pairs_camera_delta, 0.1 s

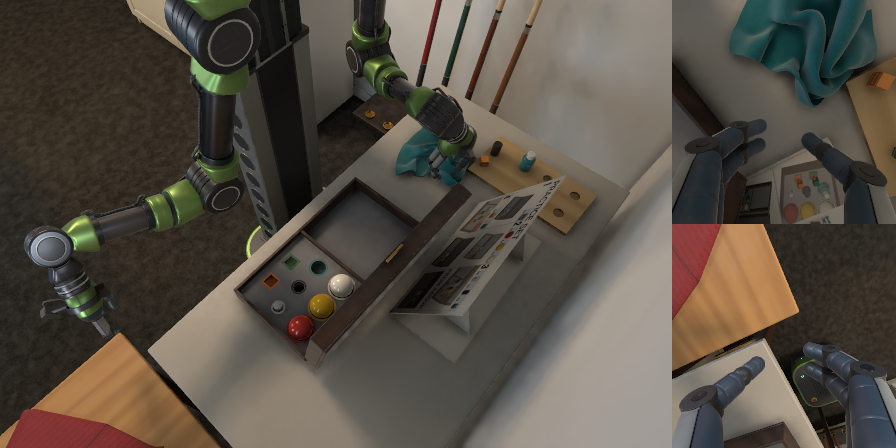R -501 209 1038, 3 51 86, -47 -75 46, 42, tips 0 -30 145, 12 29 146, -12 29 146. L 295 -142 1232, 1 51 86, 98 -19 10, 38, tips 0 28 145, 12 -27 147, -12 -27 147. Base. Camera 1120, -3 -50 -86

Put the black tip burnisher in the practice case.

R: position x=+0 y=+0 z=+0 rotation rx=+0.0 ry=-0.1 rz=+0.0 grip=+1 thumb thumb_x=+0 thumb_y=-1 thumb_z=+0 index index_x=+0 index_y=+0 index_z=+0 middle middle_x=+0 middle_y=+0 middle_z=+0 | L: position x=+58 y=-40 z=+22 rotation rx=+0.2 ry=-4.0 rz=-8.1 grip=+1 thumb thumb_x=+0 thumb_y=+0 thumb_z=+0 index index_x=+0 index_y=+0 index_z=+0 middle middle_x=+0 middle_y=+0 middle_z=+0 | base forward=+0 left=+0 turn_left=+0.0
